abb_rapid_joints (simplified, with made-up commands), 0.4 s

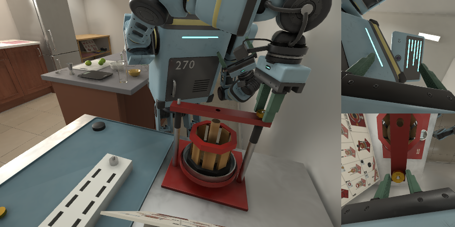R joints 127 5 -117 62 124 -83 158, 550 -46 1146, 0 0 -100, -94 35 0, 37. L joints -2 12 -10 140 -32 62 -137, 193 113 1234, -18 -58 79, 57 59 56, 110. Torso joints 502. Base. Camera 803 -381 1337, -81 30 -50, 33 94 3
T_ROB_R: MoveAbsJ [127.1,5.4,-117.2,61.6,124.2,-82.6,158.5], v10, fine, tool0;
T_ROB_R: g_MoveTo 37.1;
T_ROB_L: MoveAbsJ [-1.6,12.1,-10.0,140.3,-32.2,62.0,-136.6], v10, fine, tool0;
T_ROB_L: g_MoveTo 110.0;
Set_torso [501.5];
Set_base [0.0,0.0,0.0];

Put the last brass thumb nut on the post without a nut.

T_ROB_R: MoveAbsJ [130.7,12.4,-117.7,67.6,124.5,-83.7,153.0], v150, fine, tool0;
T_ROB_R: g_MoveTo 48.1;
T_ROB_L: MoveAbsJ [-1.5,12.0,-10.2,140.2,-32.4,61.9,-136.6], v10, fine, tool0;
